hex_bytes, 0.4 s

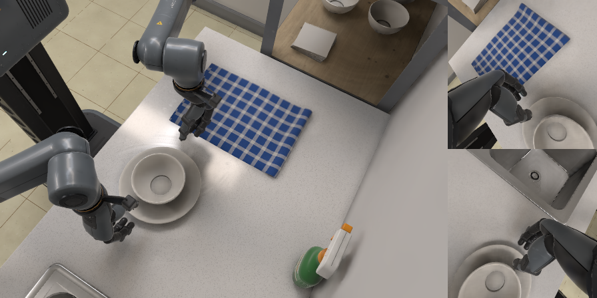R -177 769 213, 36 80 47, -35 58 -73, 31, tips 17 23 123, 26 71 125, 6 70 124, -15 70 121. L -53 753 412, -35 80 -49, -50 -60 -62, 31, tips 17 -23 124, 26 -70 125, 6 -70 125, -15 -71 121. Camera 848, 3 90 44, 100 -4 0

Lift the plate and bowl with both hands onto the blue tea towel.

7DE8D588C89B6EE899AC38008008008008008008008008008008008007F67779777AC8746F9AE2800800800800800800800800800800800800
